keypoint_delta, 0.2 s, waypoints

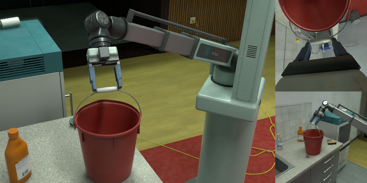R -87 522 1008, 18 72 -66, 96 0 27, 71. Camera 863, 1 47 88, 100 -2 0

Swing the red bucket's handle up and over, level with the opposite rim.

R498502504506497498498496495
